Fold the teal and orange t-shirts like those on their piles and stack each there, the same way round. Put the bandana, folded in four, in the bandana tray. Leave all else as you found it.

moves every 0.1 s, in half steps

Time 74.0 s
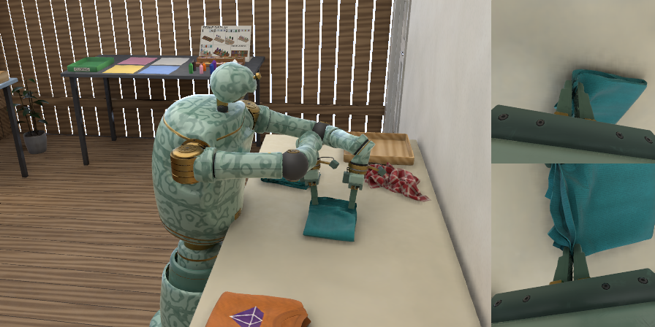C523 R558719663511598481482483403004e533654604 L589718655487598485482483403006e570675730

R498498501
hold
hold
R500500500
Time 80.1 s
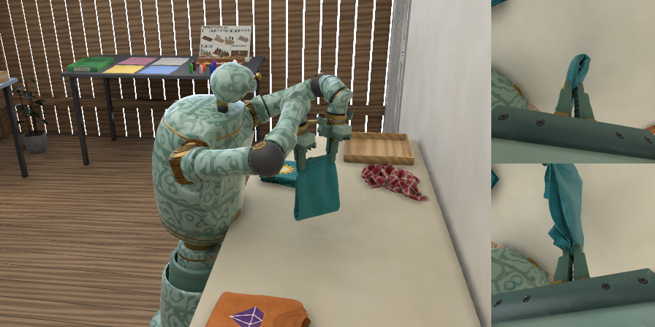C523 R542670632511599510562501421004e513630560 L567670651492599493562499421006e569626727

R492494486500470500500 L470492510502472499500
R492494486500472500500 L470494510503470501500
R492494486500472500500 L471494509500470500500
R493494488498472501500 L471492509500472500500
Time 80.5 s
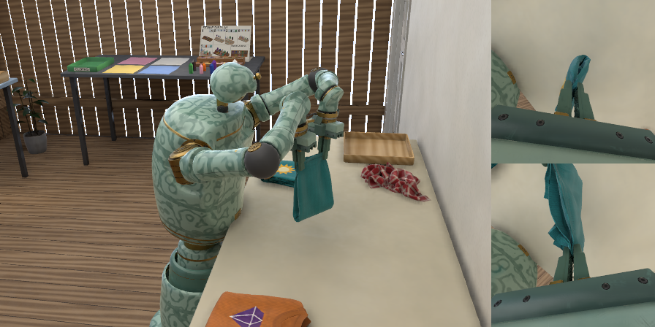C523 R541669629509599512577501437004e510630557 L561669653494599492578499437006e567621730

R494494490498470501500 L469492508500472500500
R494492490500470500500 L468494506500472500500
R494492490500472500500 L467494504500472500500
R494494490500474500500 L467494504501472502500
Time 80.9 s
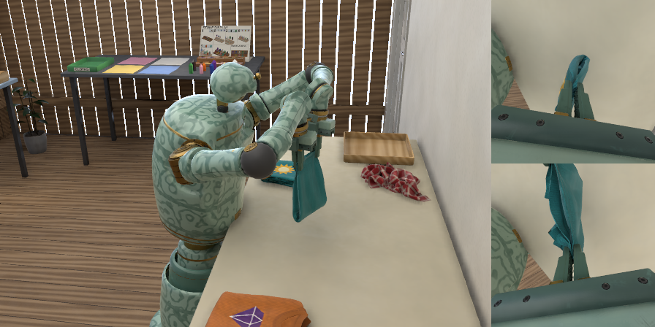C523 R540667626506599513589501455004e508629555 L554668654496599491589499455006e564617732

R497496493500478500500 L474494504500478500500
R499496496500484500500 L482496503500486500500
R497498499500492500500 L490498502500492500500
R497498499
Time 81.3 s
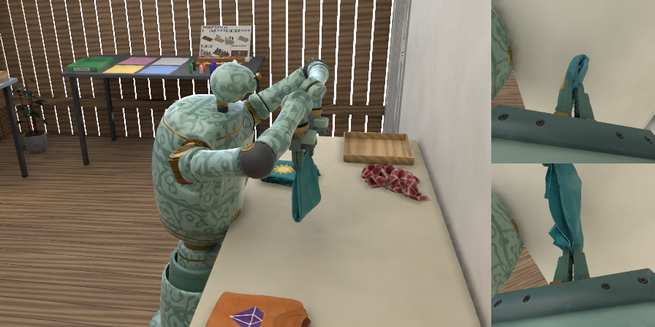C523 R539667625504599513594500466004e507629554 L550667655497599490594499466006e562614732

hold
hold
hold
R500500500500498500500
B499502500
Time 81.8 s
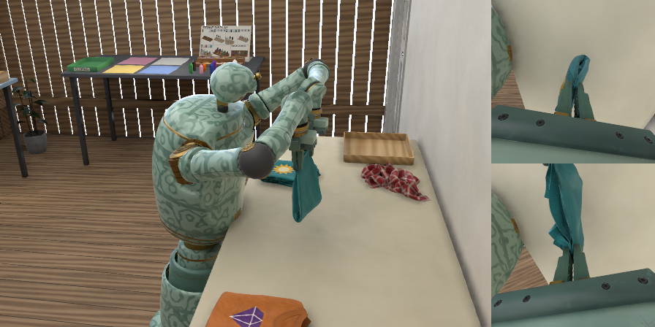C523 R539667625504599514594501466004e506629554 L550667655497599490594499466006e562614732

R498498501 B496506500
L499498503 B493510500
B489515500
B486520500
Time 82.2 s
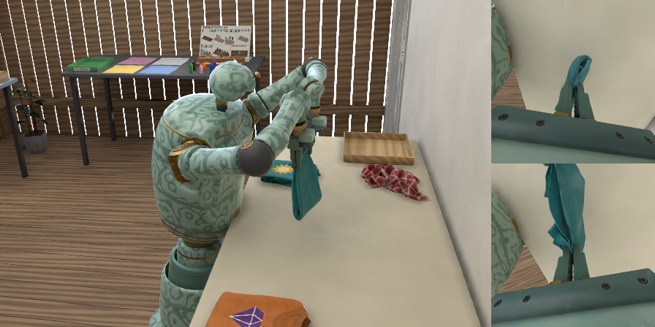C523 R538667630504599514594501466004e505628559 L549667660497599490594500466006e561614737

B483524500
B480528500
B477532500
B475536499
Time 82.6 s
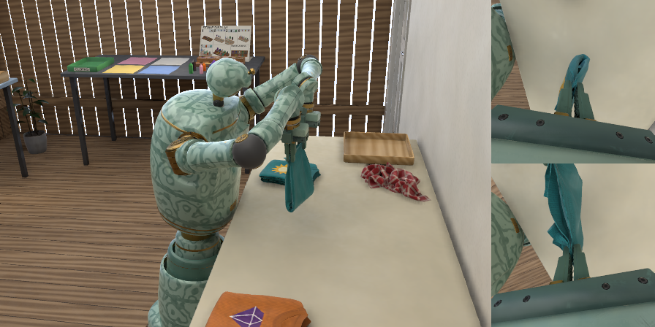C523 R534667644504599514594501466004e501629573 L545667674497599490594499466006e557614751

B473539499
B471541500
B469543500
B468545500
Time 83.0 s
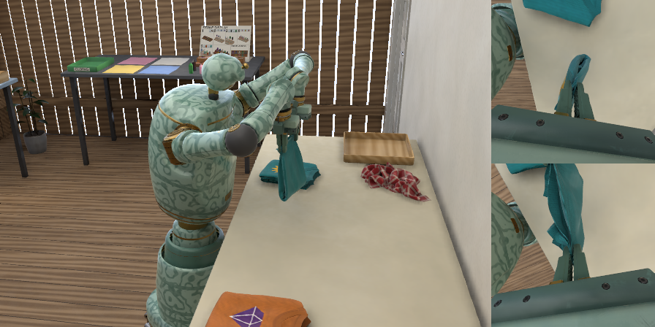C523 R528667665504599514594501466004e495629594 L539667694497599490594499466006e551614772

B468546500
B468547500
R500500500 B467547499
B467546499
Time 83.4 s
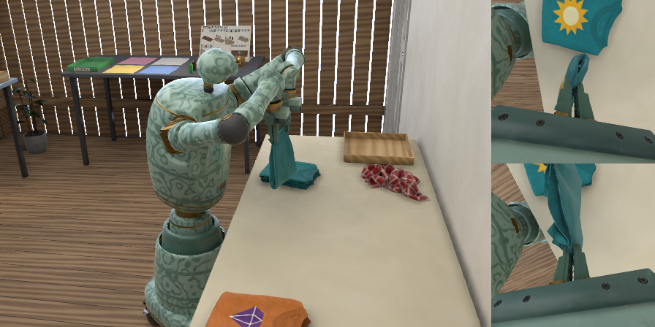C523 R522667688504599514594501466004e488629618 L533667718497599490594499466006e545614795

B468545500
B470543500
B472541500
B473538500
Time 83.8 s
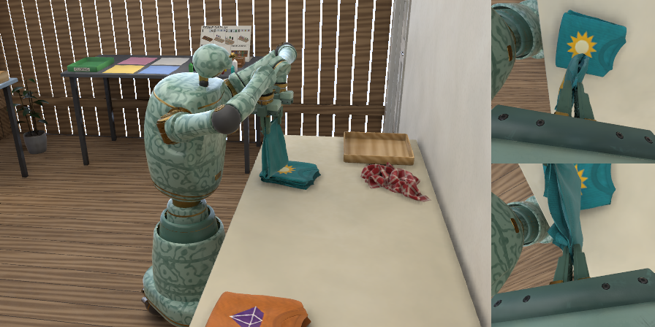C523 R516667711504599514594501466004e482629640 L527667740497599490594499466006e539614818

B475535500
B477532500
B480528499
B484524499
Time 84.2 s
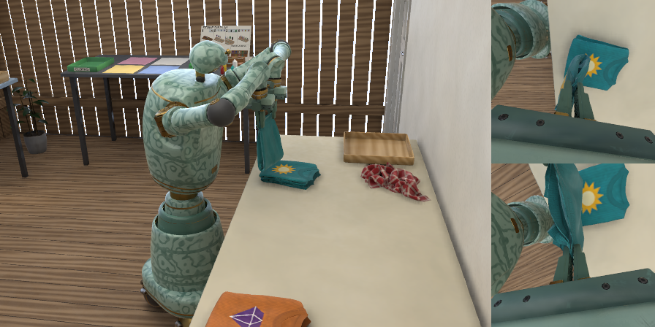C523 R511667727504599513594500466004e478629656 L522667757497599490594499466006e534614834

B487519500
B490514500
B493510500
hold
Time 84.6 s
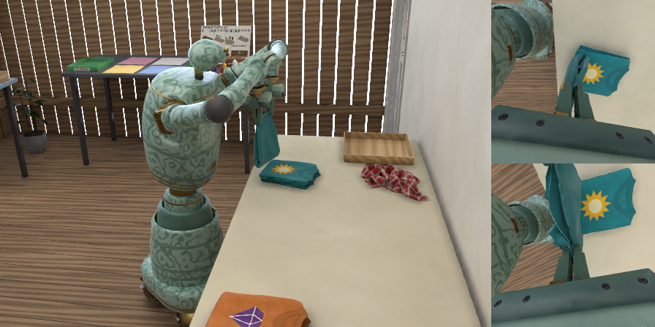C523 R509667735504599514594500466004e475629664 L520667765497599490594499466006e532614842

hold
hold
hold
hold
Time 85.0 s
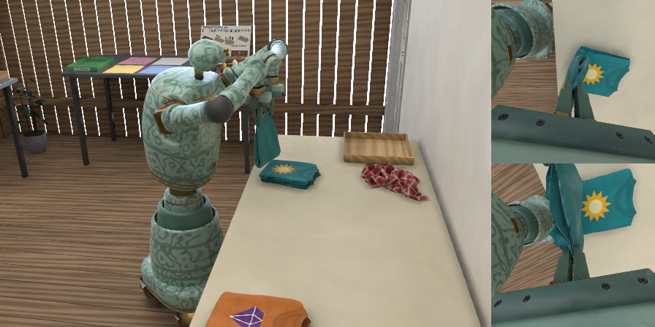C523 R509667735504599514594501466004e475629664 L520667765497599490594499466006e532614842

hold
hold
hold
hold
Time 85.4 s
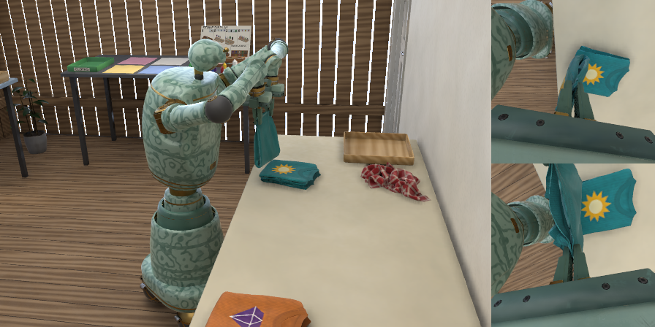C523 R509667735504599514594501466004e475629664 L520667765497599490594499466006e532614842

R491506506 L490506506
R483514511 L483516511
R482522514 L482524514
R487528510498498501500 L486528512
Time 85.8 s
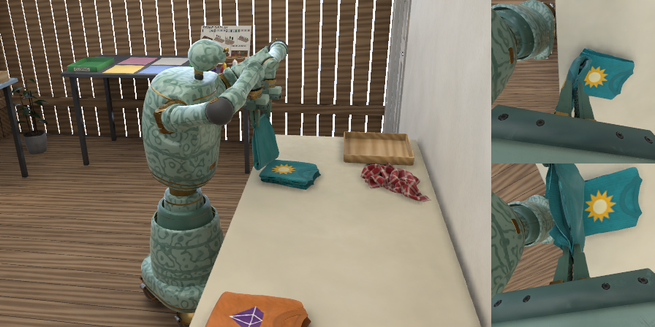C523 R506671737504599513594500466004e476630664 L517671767497599490594499466006e532615843

R493532505 L493532505
R502532499 L500532500
R515522494501500502500 L513524495501498504500
R524514490502500506500 L524514490500498506500
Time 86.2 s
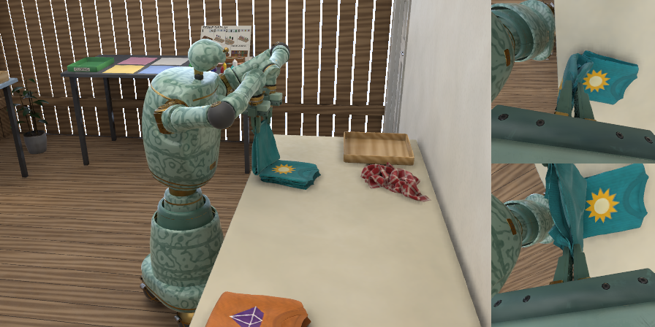C523 R508677737503599513594502466004e477634664 L518677766495599491594501467006e534618843

R537508485503498507500 L538508487503500507500
R546508481503498507500 L547508483503500507500
R548510481503500507500 L548512481503500507500
R546514481503500507500 L546514481503500507500
